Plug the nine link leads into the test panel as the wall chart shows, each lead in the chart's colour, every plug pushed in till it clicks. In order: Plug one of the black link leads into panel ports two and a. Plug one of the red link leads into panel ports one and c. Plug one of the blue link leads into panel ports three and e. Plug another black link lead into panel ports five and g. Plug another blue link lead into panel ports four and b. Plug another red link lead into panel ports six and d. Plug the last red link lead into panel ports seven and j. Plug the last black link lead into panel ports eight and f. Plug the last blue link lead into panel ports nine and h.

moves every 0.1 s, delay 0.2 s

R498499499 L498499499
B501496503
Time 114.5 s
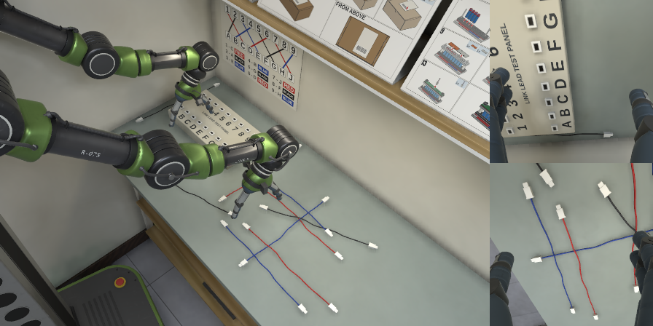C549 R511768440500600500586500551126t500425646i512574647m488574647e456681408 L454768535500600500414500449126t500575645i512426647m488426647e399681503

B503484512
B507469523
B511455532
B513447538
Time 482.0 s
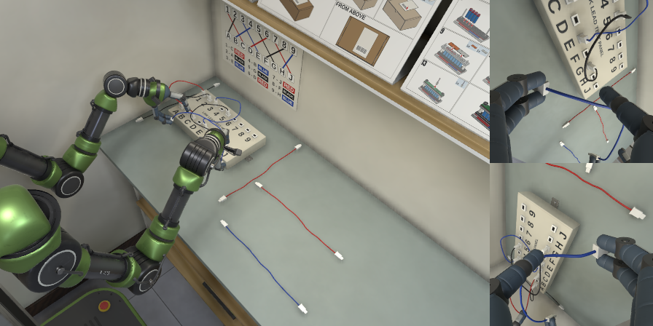C549 R485759483515587547472550418058t500460645i512536646m488535646e429773388 L443760528549587510585450518060t500540645i512464647m488463646e357773468

Rt500512500m500495500 L500497499t500488500i500501500
R500497499t500505500i500501500m500499500 Lt500498499i500504499m500504499
Rt500504500 L499497499t500491497i500512498m500513498
R499497499t500508498i500492499m500491498 Lt500480492i500522495m500522495
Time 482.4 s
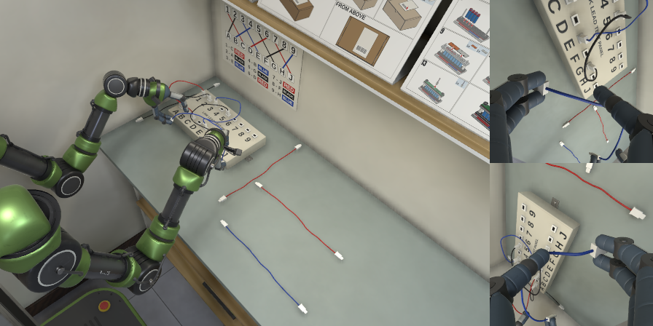C549 R485759483516587547472550418046t500469645i512534647m488531647e430773388 L444759528549587510585450518051t500531646i512464647m488463647e357773468

Rt500520493i500482496m500481495 L499497499t500472489i500525493m500525493
Rt500530486i500473492m500472491 Lt500472488i500525492m500526492
Rt500527487i500475492m500475491 Lt500514506i500491504m500492504
Rt500486506i500506504m500509504 Lt500523510i500482507m500483507
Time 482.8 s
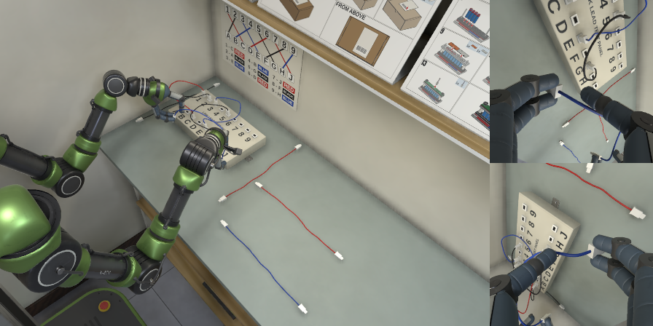C549 R485758483515587547472550418031t500478644i512528646m488525645e430773389 L443759528549587510585450518015t500514639i512482643m488482643e357773469

Rt500475510i500513506m500517506 Lt500528510i500479506m500481506
Rt500471509i500516506m500520506 Lt500512504i500484503m500487503
Rt500485503i500510503m500515503 Lt500502500m500493501
Rt500499500i500505501m500510502 Lt500496499m500497500
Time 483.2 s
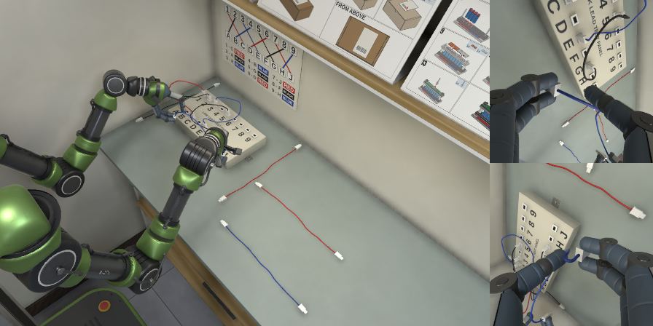C549 R485758483515587547472550418022t500481644i512521646m488519645e430773389 L443759528549587510585450518036t500527645i512474647m488473648e357773469

Rt500506499m500506501 Li500499500m500501499
Ri500498499m500503500 Li500501500m500503499
Rt500504499i500496499m500501500 Li500503499m500505499
Ri500494499m500499500 Li500504499m500506499
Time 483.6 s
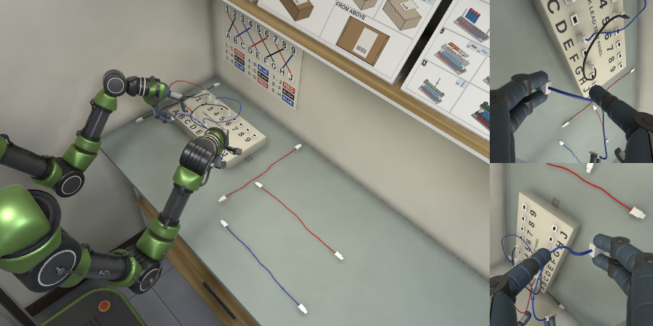C549 R485758483515587547472550418045t500470646i512533648m488531648e430773389 L443759528549587510585450518045t500528646i512466648m488466648e357773469

Ri500493499m500499500 Li500504499m500506498
Ri500493498m500498499 Li500503499m500506498
Ri500493498m500498499 Li500503499m500505498
Ri500493498 Lm500505499
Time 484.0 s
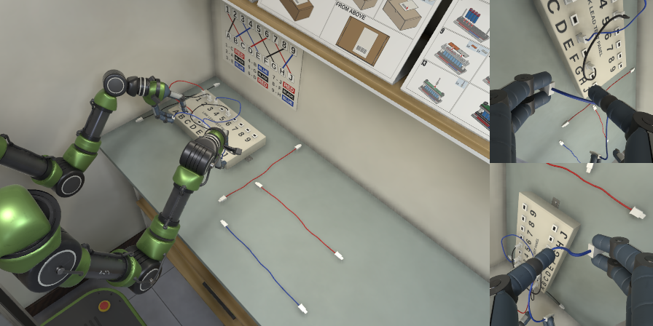C549 R485758483515587547472550418039t500473645i512530648m488529648e430773389 L443759528549587510585450518040t500527646i512471647m488470647e357773469

Li500501500
Ri500495499m500501500
Ri500495499
Lm500502500
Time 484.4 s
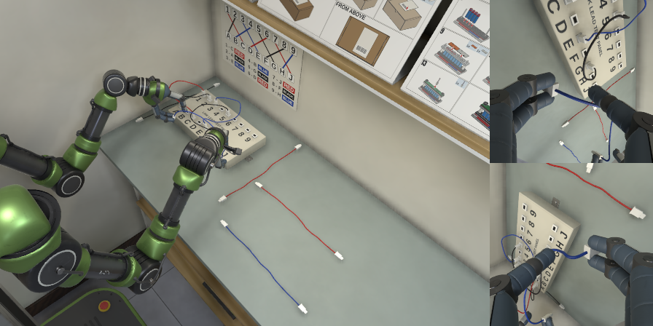C549 R485758483515587547472550418035t500473645i512526646m488525646e430773389 L443759528549587510585450518036t500527646i512475646m488474646e357773469

hold
Li500498501
Lm500501500
Ri500498500
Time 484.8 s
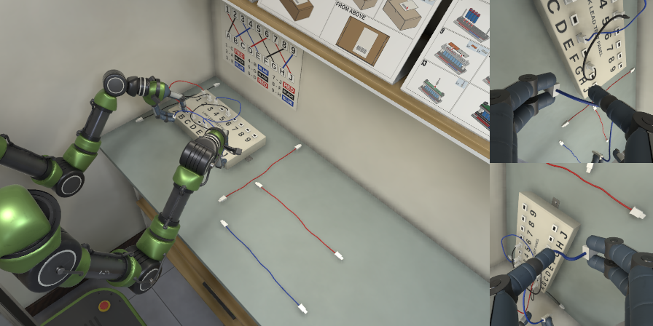C549 R485758483515587547472550418034t500473645i512524646m488525646e430773389 L443759528549587510585450518035t500527646i512475646m488475646e357773469

Li500498501m500501500
Ri500499500
Rm500503501 Lm500501500
Li500498500
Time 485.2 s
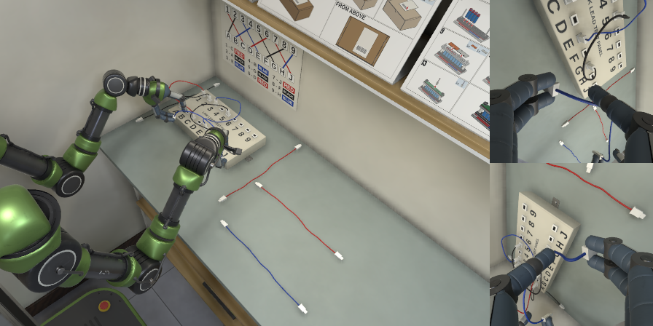C549 R485758483515587547472550418034t500473645i512524646m488525646e430773389 L443759528549587510585450518036t500527646i512475647m488474647e357773469

Ri500499500
Ri500499500
Ri500500499 Li500498500
R498496499502498498500i500500499 L501499497502502498500
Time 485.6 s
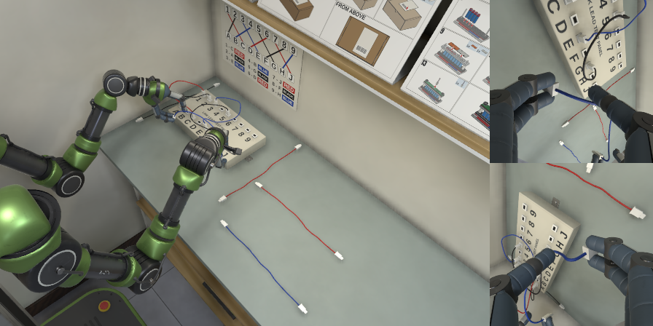C549 R485758483515587547472550418034t500473645i512524647m488526647e430773389 L443759528549587510585450518036t500527646i512474647m488474647e357773469

R496492498505493495500 L503497494504505496500
R492487496509487491500 L505496491508509491500
R488482493513482486500i500499500m500501500 L506493487511512485500
R486481491518481484500 L506492486514512480500
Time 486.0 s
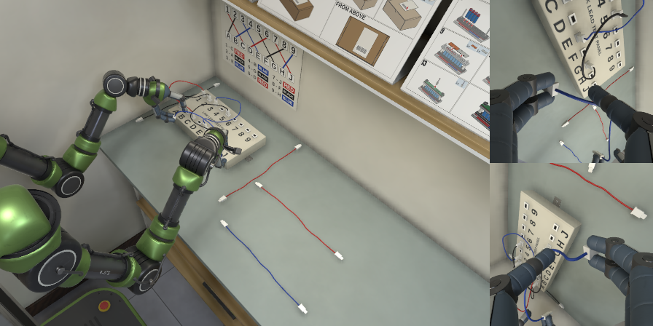C549 R484757483516586549475552418035t500473645i512525646m488526647e430773388 L444758528551586511584448515037t500527646i512474647m488474647e357774468

R485482489521481483500 L506492486514510477500
R488484488523485484500 L505492488513507475500m500501499
R491486487525489486500i500499500 L505493490511503474500
R495488486526495489500 L506493493508499474500
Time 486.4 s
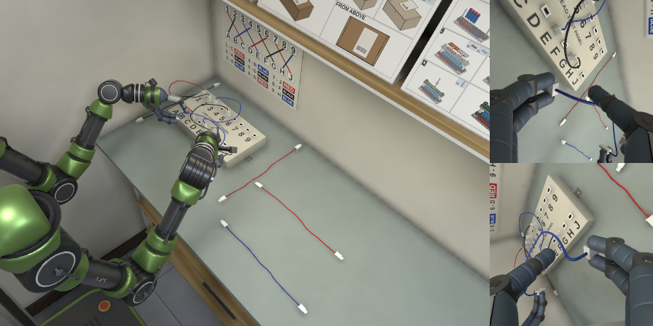C549 R480752481517573566501567426035t500473645i512525646m488526647e426776380 L447756524567573514574433497037t500527646i512474647m488474647e351777463

R499490486528501492500m500500501 L507494495505494475500
R503491487528507496500 L509494497502489476500
R507493489527514501500m500499500 L512495499498485477500
R511496491523519506500i500499500 L515497501494481480500m500502500
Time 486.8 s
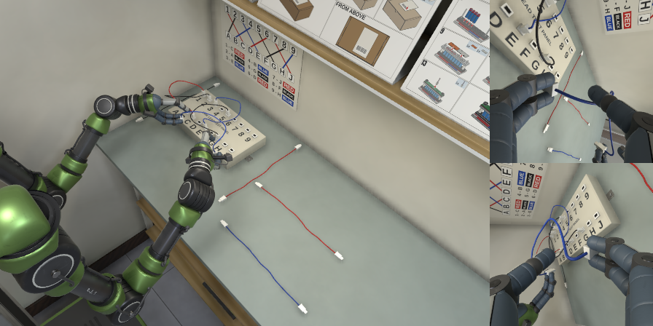C549 R478747478519548585517584448035t500473645i512525646m488526647e418780370 L449753521585549520552415487037t500527646i512474646m488473646e344780454

R513499493518522511500 L517498504491479484500i500498501
R514501495514522513500 L516499505488479488500
R513502496512522514500 L514499505488480490500
R511500496511520513500i500500501 L511496504489482491500
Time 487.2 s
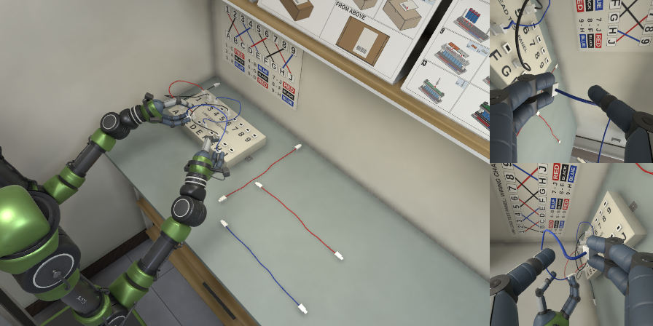C549 R482744475534525591506595471034t500473645i512525646m488525647e410782362 L454751522589530535532405499037t500527646i512474647m488473647e340782447

R508500497509517510500 L508495503492485492500
R506501497505513508500 L505497502494489495500i500499500
R505502498504510507500i500501500 L504500501494491498500m500503499
R505502498503509506500m500501499 L504502501494493498500
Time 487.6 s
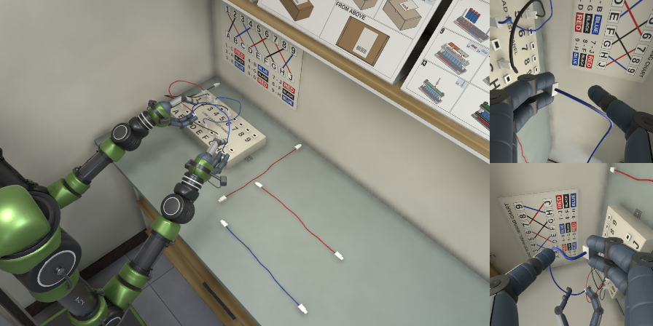C549 R486745474550521584487598484034t500473645i512525647m488525647e407783360 L458751524583526549520403517037t500527646i512473647m488473647e342782446

R505501498504510507500 L505501501494492498500
R508503497505515510500 L509500502492489496500
R511505498507519513500i500500499 L514500503490485495500
R514507500504521515500 L520500502489485497500m500502500
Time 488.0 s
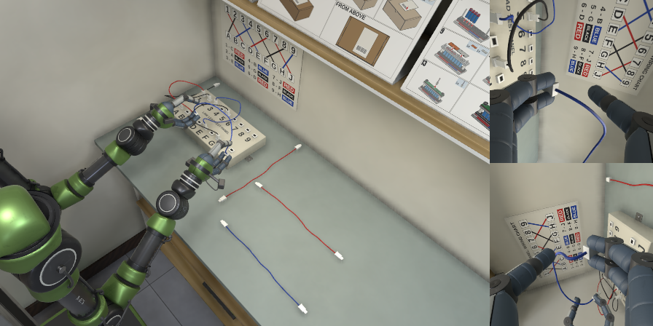C549 R488746473558521579478597490035t500473645i512525647m488526646e407783361 L460751525579526555515404525036t500527646i512474647m488474646e344781446

R516508503500520516500 L524502502490487502500
R516508507494516516500m500500501 L525502501491491506500
R514508509489511515500 L524503501492494510500
R512506511486505514500 L522504501493497512500
